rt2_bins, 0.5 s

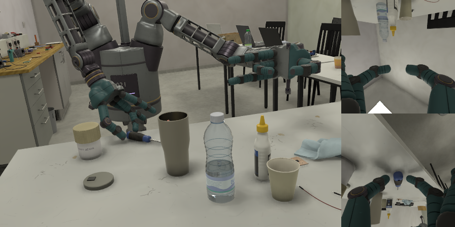R 662 94 41, 27 48 -84, -88 48 -1, 56, tips 0 -44 232, 37 164 206, 0 40 234, -37 164 206. L 891 656 284, 92 -40 0, 40 92 0, 45, tips 0 38 208, 37 -164 206, 0 -35 211, -37 -161 209. Camera 1927 374 511, -95 -7 -31, -5 99 -9

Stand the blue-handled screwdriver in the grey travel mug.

0 128 128 119 128 128 128 185 128 128 128 128 128 128 128 128 128 128 128 128 128 128 128 128 128 128 198 128 128 128 128 128 128 128 128 128 128 128 128
